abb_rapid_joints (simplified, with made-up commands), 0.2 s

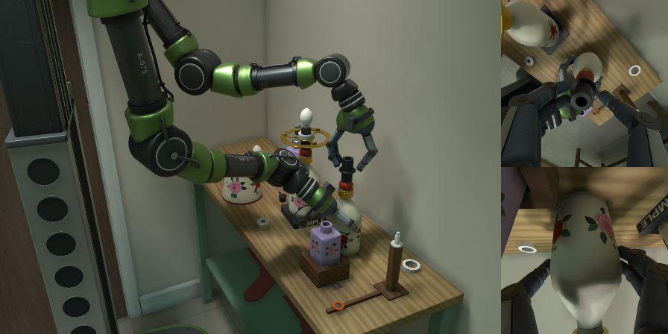R joints -22 1 70 -61 -53 -36, 579 -116 93, 66 18 -73, -26 97 0, 84, tips 0 -50 145, 12 51 146, -12 51 146. L joints -33 28 73 7 -65 168, 586 -115 259, -5 5 -100, 72 -69 -7, 39, tips 0 29 145, 12 -27 146, -12 -27 147. Torso joints 776. Base. Camera 90 -1108 792, 21 87 -44, 97 -25 -3
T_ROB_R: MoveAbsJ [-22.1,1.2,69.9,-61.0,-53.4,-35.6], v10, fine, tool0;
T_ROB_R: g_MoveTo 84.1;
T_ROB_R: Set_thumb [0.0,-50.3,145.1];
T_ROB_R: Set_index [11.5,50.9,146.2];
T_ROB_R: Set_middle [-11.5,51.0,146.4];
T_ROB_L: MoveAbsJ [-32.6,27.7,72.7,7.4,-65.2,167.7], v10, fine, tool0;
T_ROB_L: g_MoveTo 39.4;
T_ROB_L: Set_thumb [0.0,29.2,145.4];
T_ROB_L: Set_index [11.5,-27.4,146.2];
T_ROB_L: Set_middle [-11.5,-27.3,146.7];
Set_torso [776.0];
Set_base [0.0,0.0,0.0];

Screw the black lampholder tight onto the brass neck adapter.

T_ROB_R: MoveAbsJ [-22.0,1.1,70.2,-60.8,-53.3,-35.7], v10, fine, tool0;
T_ROB_R: g_MoveTo 69.7;
T_ROB_R: Set_thumb [0.0,-19.8,142.0];
T_ROB_R: Set_index [11.5,25.8,144.4];
T_ROB_R: Set_middle [-11.5,27.4,144.5];
T_ROB_L: MoveAbsJ [-32.8,27.5,73.0,6.9,-64.9,168.2], v10, fine, tool0;
T_ROB_L: Set_thumb [0.0,29.2,145.3];
T_ROB_L: Set_index [11.5,-27.5,146.1];
T_ROB_L: Set_middle [-11.5,-27.2,146.8];
